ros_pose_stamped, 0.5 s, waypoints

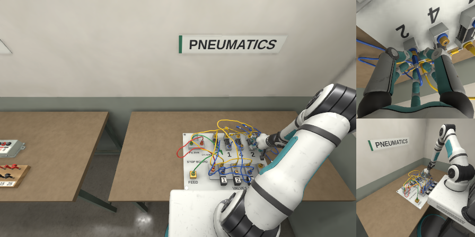R 507 -319 88, 43 4 -90, 89 17 43, 37, tips 0 -26 147, 24 -8 147, 15 20 147, -16 24 146, -24 -8 146. Base. Camera 19 184 933, 64 0 -77, 0 -100 0
pose: {position: {x: 0.5069, y: -0.3190, z: 0.0876}, orientation: {x: 0.623, y: 0.750, z: 0.156, w: 0.157}}
gripper: {position: 0.0373}
thumb: {thumb_x: 0.0000, thumb_y: -0.0260, thumb_z: 0.1471}
index: {index_x: 0.0245, index_y: -0.0079, index_z: 0.1466}
middle: {middle_x: 0.0150, middle_y: 0.0204, middle_z: 0.1468}
ring: {ring_x: -0.0161, ring_y: 0.0237, ring_z: 0.1462}
little: {little_x: -0.0244, little_y: -0.0081, little_z: 0.1465}
base: {forward: 0.0000, left: 0.0000, turn_left: 0.000}

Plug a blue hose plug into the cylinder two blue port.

pose: {position: {x: 0.4573, y: -0.3266, z: 0.1609}, orientation: {x: 0.626, y: 0.753, z: 0.142, w: 0.142}}
gripper: {position: 0.0525}
thumb: {thumb_x: 0.0000, thumb_y: -0.0330, thumb_z: 0.1470}
index: {index_x: 0.0313, index_y: -0.0103, index_z: 0.1466}
middle: {middle_x: 0.0190, middle_y: 0.0264, middle_z: 0.1468}
ring: {ring_x: -0.0211, ring_y: 0.0288, ring_z: 0.1462}
little: {little_x: -0.0314, little_y: -0.0101, little_z: 0.1465}
